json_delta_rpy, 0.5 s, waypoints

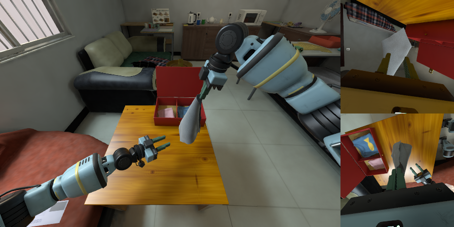R 604 -133 954, 8 17 -98, -100 0 -8, 2. L 528 25 726, 52 -83 -21, 85 53 0, 36. Base. Head 0 45. Camera 220 0 1234, 71 0 -71, 0 -100 0

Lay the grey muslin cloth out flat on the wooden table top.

{"right": {"position": {"x": 1.3, "y": -0.9, "z": 0.0}, "rotation": {"roll": 0.0, "pitch": 0.0, "yaw": -7.7}, "grip": 0.00}, "left": {"position": {"x": -2.1, "y": -7.1, "z": 1.6}, "rotation": {"roll": -0.5, "pitch": -0.5, "yaw": 0.5}}, "head": {"pan": 0.1, "tilt": 0.0}}
